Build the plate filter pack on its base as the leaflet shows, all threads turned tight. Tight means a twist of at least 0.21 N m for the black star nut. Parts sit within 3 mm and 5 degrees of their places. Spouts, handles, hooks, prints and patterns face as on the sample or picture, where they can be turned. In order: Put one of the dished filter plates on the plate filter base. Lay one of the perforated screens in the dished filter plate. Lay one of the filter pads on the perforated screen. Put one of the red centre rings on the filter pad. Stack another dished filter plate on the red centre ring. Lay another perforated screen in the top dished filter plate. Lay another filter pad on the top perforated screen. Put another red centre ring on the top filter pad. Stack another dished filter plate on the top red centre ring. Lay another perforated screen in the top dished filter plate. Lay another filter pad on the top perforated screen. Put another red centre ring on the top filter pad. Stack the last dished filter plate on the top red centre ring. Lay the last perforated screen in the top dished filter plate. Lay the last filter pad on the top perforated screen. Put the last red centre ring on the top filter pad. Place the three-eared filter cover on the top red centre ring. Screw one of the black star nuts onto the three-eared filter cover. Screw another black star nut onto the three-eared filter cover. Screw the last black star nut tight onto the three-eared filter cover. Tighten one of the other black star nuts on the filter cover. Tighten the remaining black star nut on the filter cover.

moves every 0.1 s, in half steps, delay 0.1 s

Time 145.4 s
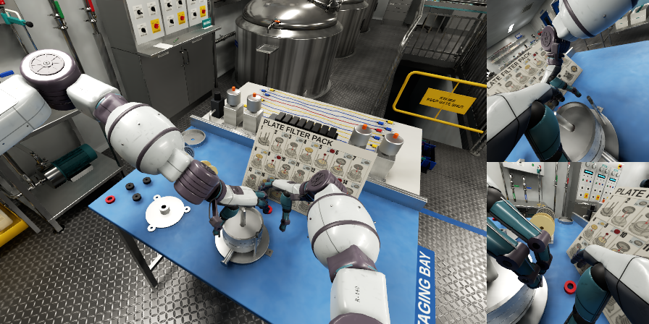C543 R528684383465593486465501594119t521472643i530644645m506644646e539609260 L501667358500600500414500450119t521527643i530356644m506356646e382573398

hold
hold
hold
R502500501
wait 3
L500482500t500498502i500503502m500504502
L500460500t500494505i500506505m500507505
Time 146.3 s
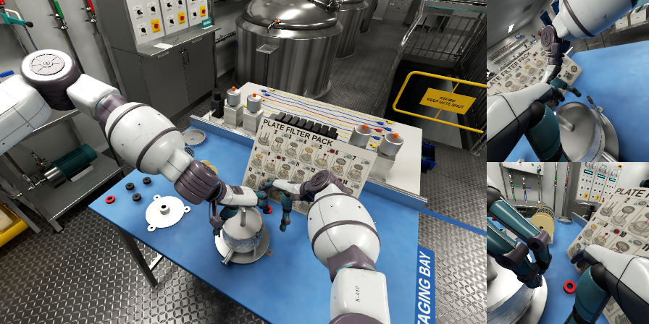C543 R528684383465593486465501594119t521472643i530644645m506644646e539609260 L501667358500600500414500450119t521527643i530356644m506356646e382573398

L500428500t500491506i500509506m500510506e485456495
L497410501500498500500t500490506i500511507m500511507e483442489
L485408517500486500500i500511506m500511504e471444495
L469424536499474502500t500492503i500512504m500511502e462454501
R499498502 L455450560499466502500t500491503i500511502m500511501e457464506
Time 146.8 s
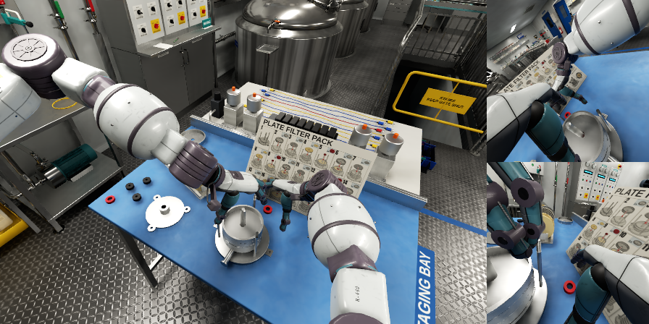C543 R528684383465593486465501594119t521472643i530644645m506644646e539609260 L500650359500600500415500447119t521517651i530368653m506370654e378563397

L447476572500460500500t500490502i500509500m500511500e455474510
L441496580500458500500t500491501i500508500m500511500e456486512
L439502579500456500500t500493500i500509500m500511500e459490511
L441506580499456502500t500493500i500510500m500511500e462492510
L442506579502456501500t500491500i500511500m500511500e464492509
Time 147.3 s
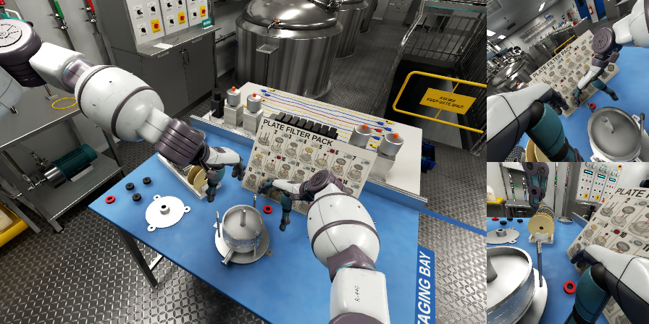C543 R528684383465593486465501594119t521472643i530644645m506644646e539609260 L486644377500600499438500422097t521503653i530385655m506387655e366557399

L442510579502456501500t500489500i500511500m500511500e469498509
L442512579502456501500t500489500i500511500m500511500e468502511
R500502500 L442514579501456503500t500490500i500511500m500511500e471504510
L441514580501458503500t500490500i500511500m500511500e471504510
L442514579499458502500t500490500i500511500m500511500e471506510
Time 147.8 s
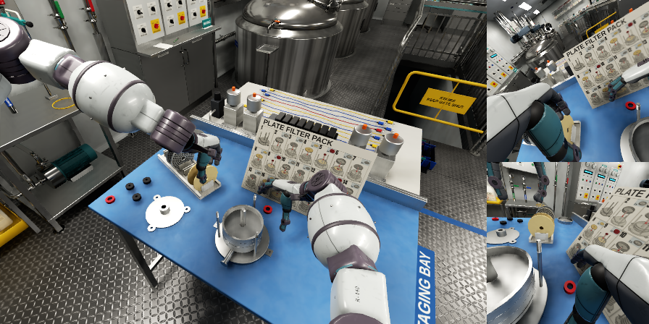C543 R528684383465593486465501594119t521472643i530644645m506644646e539609260 L472645396501600500471500404065t521489653i529402655m506405655e357557402

L442512579500456500500t500490500i500511500m500511500e473506509
L440516578502456501500t500490500i500511500m500511500e476508508
L442514579502456501500t500489500i500511500m500505500e479508507
L442514579501456503500t500489500i500505500m500505500
L443514577501456503500t500488500i500504500
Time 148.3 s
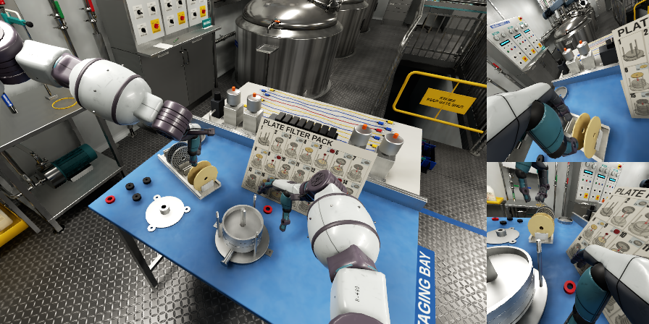C543 R528684383465593486465501594119t521472643i530644645m506644646e539609260 L457649416501600499508499400033t521473654i529420655m506421655e350559405

L443516577502458501500t500497499i500503499m500503499
L442514579502458501500t501491497i500508498m500504498e480514508
L442514579500458500500t500498500i501500500m499500500e483514507
L443512577500456500500t500498500i501500500m499500500e484510506
L445512573500458500500t500492499i500504499m500502500
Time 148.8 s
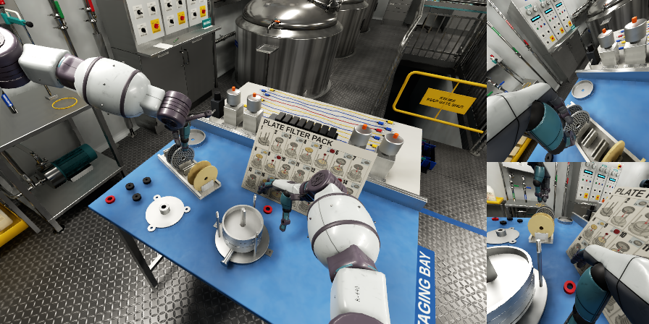C543 R528684383465593486465501594119t521472643i530644645m506644646e539609260 L442652435501600500544499410014t522461652i530427654m506425654e344563407

L449506569502462501500t500501500i500498500m500499500
L461506552501472503500t499500500i500499500m501499500
L474502536502482501500t499503501i500495501
L488500516502490501500i500498501
hold
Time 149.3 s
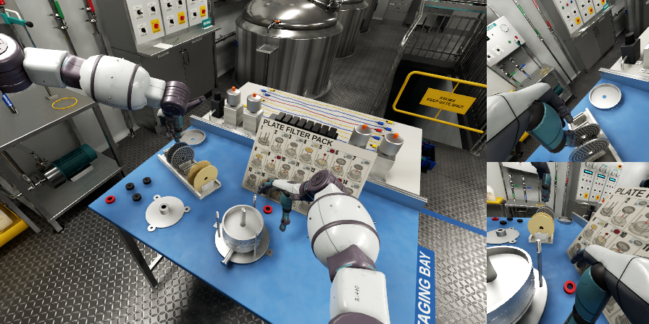C543 R528684383465593486465501594119t521472643i530644645m506644646e539609260 L431654450501600499568499427015t521460653i530425654m506424654e341567409

L501500498
hold
hold
L500518500
L500534500500502500500e507514503
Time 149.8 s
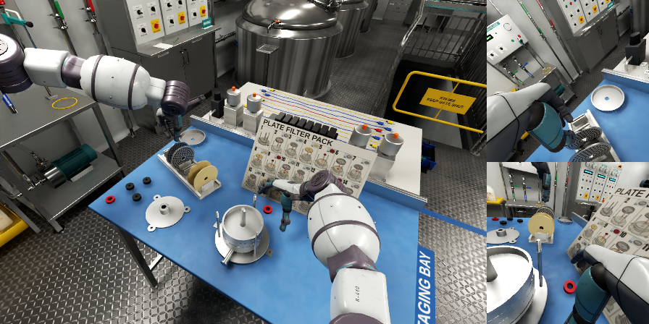C543 R528684383465593486465501594119t521472643i530644645m506644646e539609260 L430654451500600500569500428016t521461653i530423655m506424654e341567409

L498548499e509518504
L500544500e507516503
L500538500
L500528500
hold
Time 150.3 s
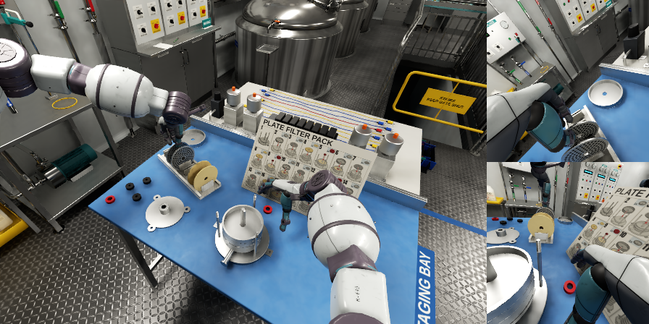C543 R528684383465593486465501594119t521472643i530644645m506644646e539609260 L430664451500600500569500427016t521461653i530423655m506424654e343572410

L500504500
hold
hold
Lt500497501i500504500m500502501
Lt500496501i500505500m500504501
Lt500495500i500506500m500504500
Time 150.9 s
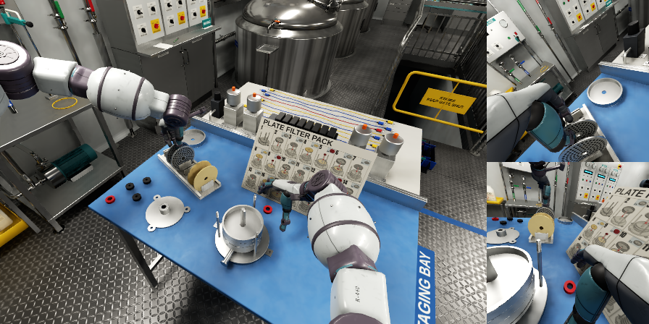C543 R528684383465593486465501594119t521472643i530644645m506644646e539609260 L430666451500600500569500427016t521460653i530424655m506424654e343573410

Lt500493500i500506500m500506500
Lt500494500i500506500m500506500
Lt500495500i500506500
Lt500498499i500502499m500501499
Lt501492497i500505498m500502499
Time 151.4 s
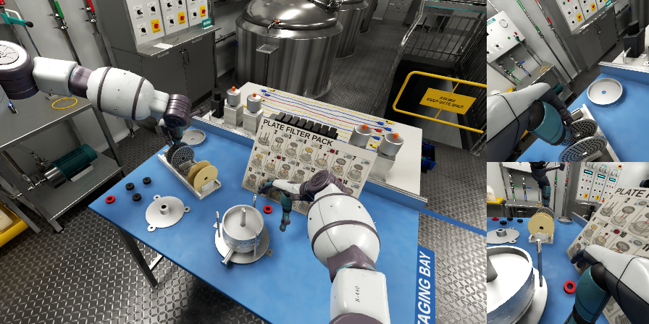C543 R528684383465593486465501594119t521472643i530644645m506644646e539609260 L430666451500600500569500427001t521453654i530432655m506432655e343573410

Lt502485494i499508496m500503497
Lt502481493i499511495m500505497
L500490500t502483494
L500472500i500512495m500505498
L500454500
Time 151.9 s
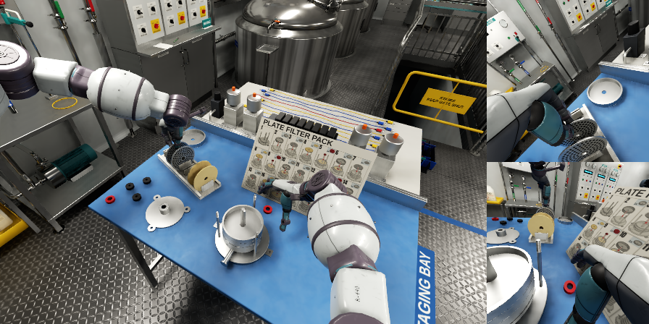C543 R528684383465593486465501594119t521472643i530644645m506644646e539609260 L430666451500600500569500427000t521451653i530433654m506432654e343573410

L498440499e495470493
L500424496496500498500e487458489
L501404494491502496500e477454489
L504390487483502489500e465458490
L509388478474504481500e457468492
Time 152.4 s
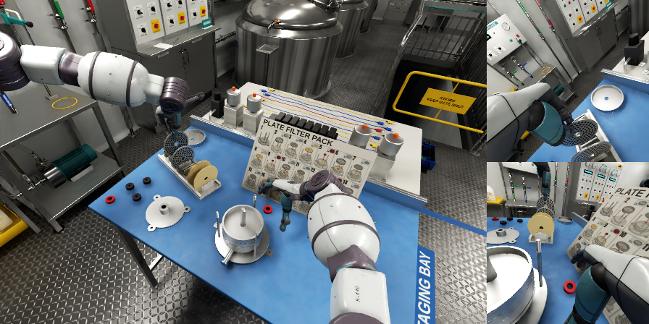C543 R528684383465593486465501594119t521472643i530644645m506644646e539608260 L430649450502600498568497427000t521451653i530433654m506432654e340564408

L521394466467504475500e461478494
L534402452464506474500e475486497
L548422439464506474500e489496499
L560440427464506474500e499504502
L566460419464504474500e511514505
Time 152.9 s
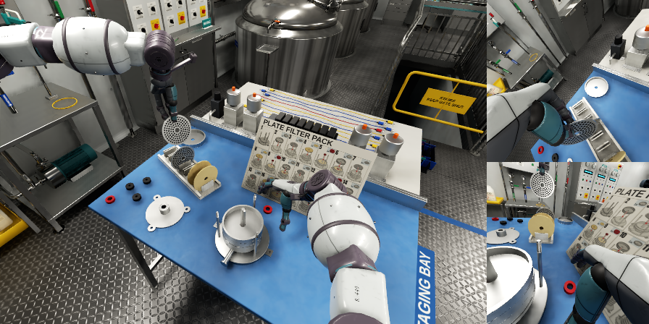C543 R528684383465593486465501594119t521472643i530644645m506644646e539609260 L437624439520594472562466429000t521451653i531433654m506432654e332559407

L570476414464506474500e514526509
L571494412464506474500e513536511
L573506413462506473500e518544513
L573516413462504473500e517554515
L573524413462504473500e517558515
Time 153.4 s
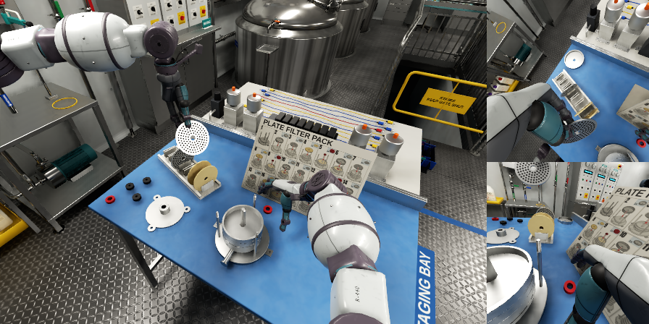C543 R528684383465593486465501594119t521472643i530644645m506644646e539609260 L455618417537575445548434442000t521451653i531433654m506432654e336565409

L573534413462504473500
L573542413462506473500
L573550413462506473500
L574556416463504471500e528594511
L572562419465504472500e528598507
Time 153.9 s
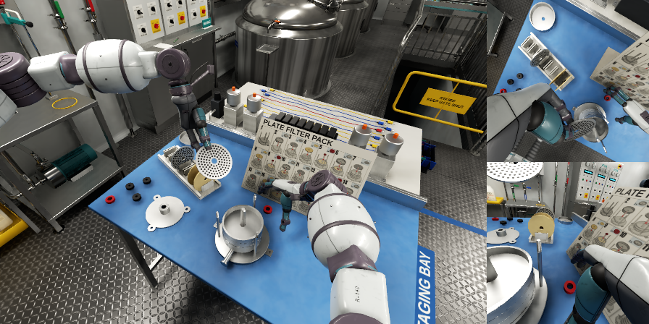C543 R528684383465593486465501594119t521472643i530644645m506644646e539609260 L474625395548545425528411464000t521451653i531433654m506432654e342582412

L568568420464504474500e528608502
L563572424464504474500e532616498
L556576434466502474500e528616493
L544568450472502480500
L526552468482500487500
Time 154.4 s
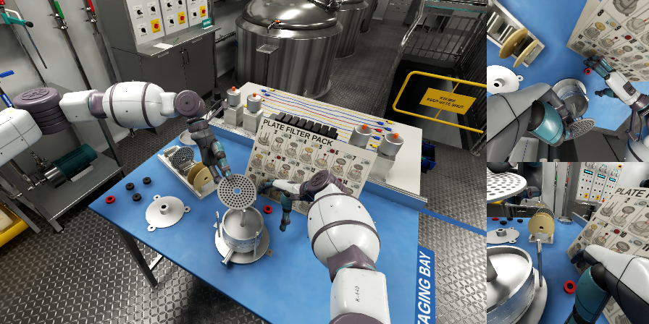C543 R528684383465593486465501594119t521472643i530644645m506644646e539609260 L491639376551510414506401491000t521451653i531433654m506432654e349607412

L512534484490500493500
L504524491
L500516496
hold
hold
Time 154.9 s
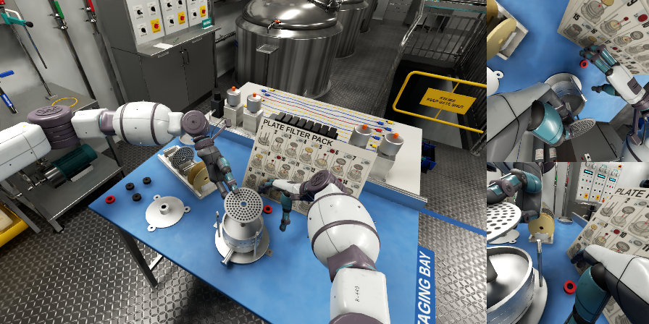C543 R528684383465593486465501594119t521472643i530644645m506644646e539609260 L495647371551500414500400500000t521451653i531433654m506432654e352618411

hold
L499512497
L500524496
L500528496
L501522498
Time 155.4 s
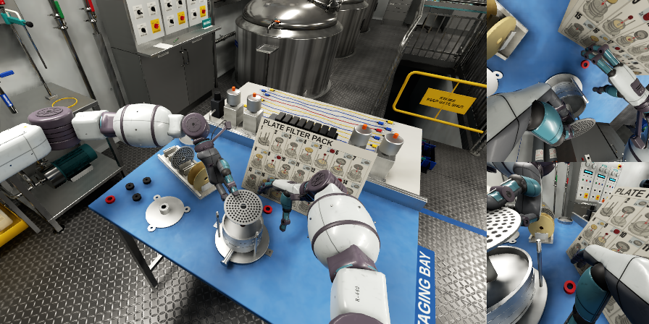C543 R528684383465593486465501594119t521472643i530644645m506644646e539609260 L494650371551500414500400500000t521451653i531433654m506432654e351620411

L500518500
L500516500
L500510500
hold
hold
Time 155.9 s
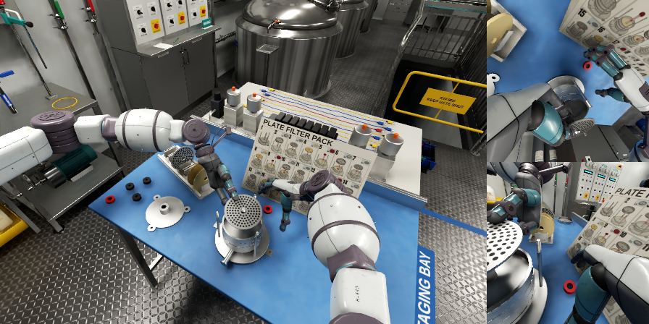C543 R528684383465593486465501594119t521472643i530644645m506644646e539609260 L495654371551500414500400500000t521451653i531433654m506432654e352622410

hold
L500498500505500503500
L500498500513500506500e506464505
L501496498521500512500
L500500496528500516500
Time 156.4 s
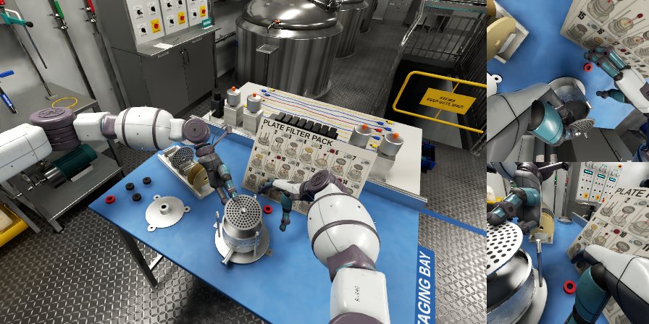C543 R528684383465593486465501594119t521472643i530644645m506644646e539609260 L495655371551506414503400495000t521451653i531433654m506432654e352620411

L502502496533500518500
L502508496534500521500
L502510496534500521500
L502512496536500522500e539418488
L503514495537500520500
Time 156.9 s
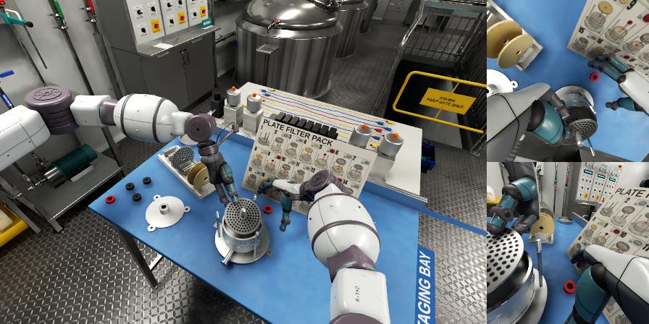C543 R528684383465593486465501594119t521472643i530644645m506644646e539609260 L495658370547537420519407468000t521451653i531433654m506432654e359603411

L503512495537500520500
L503516495534500521500
L504512495532500520500
L502512496526500515500
L501508498519500511500
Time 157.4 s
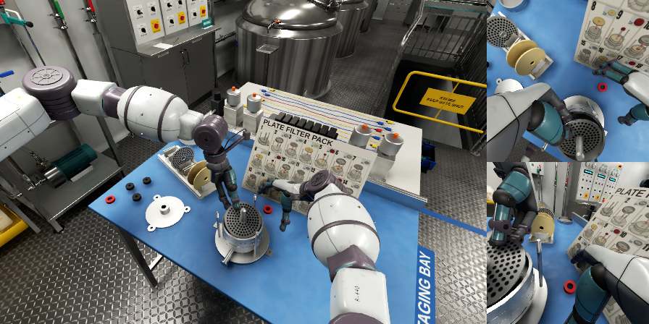C543 R528684383465593486465501594119t521472643i530644645m506644646e539609260 L495662370538566435533425443000t521451653i531433654m506432654e370586406

hold
L500504500
hold
hold
hold
R500500500502498501500 L499504502t501492498i499506498m500503499
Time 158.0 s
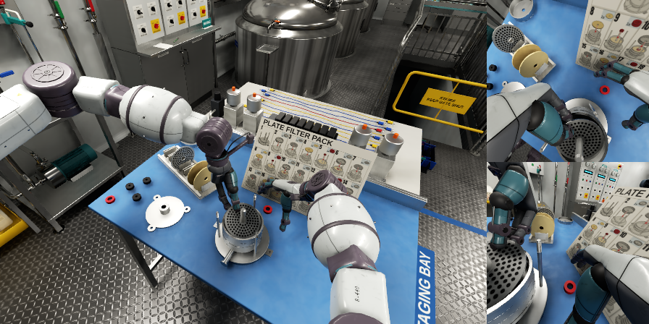C543 R528684383465593486465501594119t521472643i530644645m506644646e539609260 L495663370536571439536429439000t521451653i531433654m506432655e374582404

L497504505t500501500i500501500m500500499
L490504515i500499500m500499500e489494504
L484500528502500501500m500498500
L474482541507498503500t500499499i500499499m500497501
L467464551514494509500m500498500
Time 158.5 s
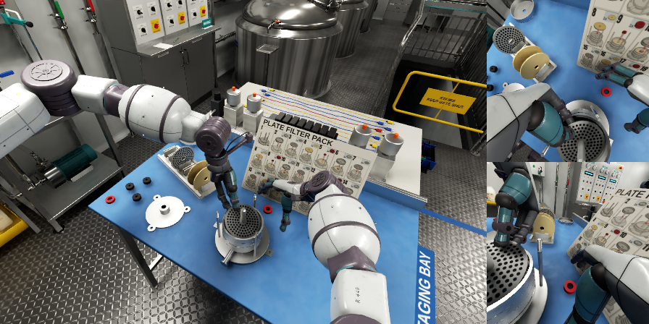C543 R528684383465593487464500593119t521472643i530644645m506644646e539609260 L494663372536571439536430439002t521454653i531431655m506431654e373581404

R500498500 L458452560523492518500t500505500i500495500m500495500
L452452568529490523500t500509500i500491500m500492500e494430484
L446458574531490524500e495430482
L442468579531490524500i499495500e493438483
L441476580533488525500e497448483
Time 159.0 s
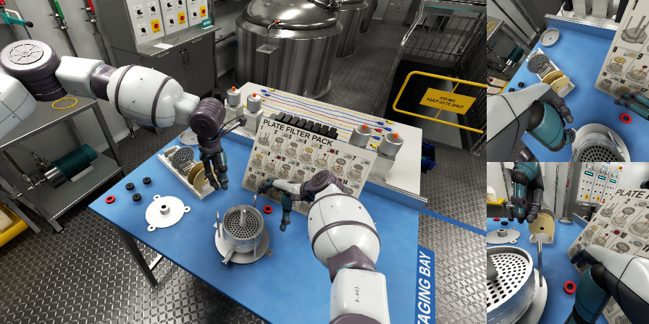C543 R528684383465593487464500593119t521472643i530644645m506644646e539609260 L482654388528585456549448430016t521460653i531424654m506423654e369568402

L440484582533488525500e502452481
L441492580533490525500t500501501
L441502580533490525500
L446514576531490524500
L450522571529490523500e517490488
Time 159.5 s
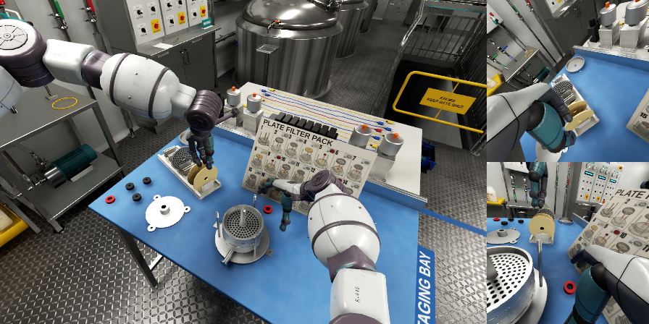C543 R528684383465593487464500593119t521472643i530644645m506644646e539609260 L467651409513598483563479425020t521462653i530422654m506422655e368557399

L461524552523492518500e521492488
L475520533516494512500e518496491
L489512514e512504497
hold
L499502502502500501500
